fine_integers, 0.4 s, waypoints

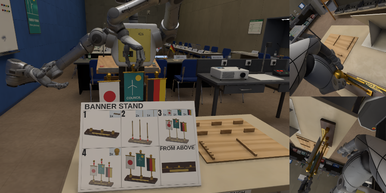R 407 -428 293, 23 91 33, -10 36 -93, 104, tips 9 -10 133, 25 112 135, 7 113 135, -11 113 131. L 485 -52 351, 0 0 -100, -54 -84 0, 21, tips 15 -31 134, 24 -67 135, 7 -69 135, -11 -70 131. Base. Camera 1476 -156 509, -94 16 -31, 16 99 2
40687,-42776,29263,-12014,2661,-481,10370,876,-996,13307,2488,11226,13491,650,11270,13534,-1136,11310,13134,48490,-5155,35075,30135,-8817,-21,2110,1537,-3104,13392,2438,-6728,13519,652,-6941,13531,-1114,-6963,13115,0,0,0

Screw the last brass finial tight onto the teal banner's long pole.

40693,-42788,29268,-12019,2641,-549,10370,877,-993,13308,2491,11222,13493,655,11266,13535,-1140,11305,13136,48685,-5369,35121,29980,-9365,-60,1843,1553,-3248,13390,2442,-6152,13508,653,-6708,13520,-1113,-6121,13118,-2,-65,0
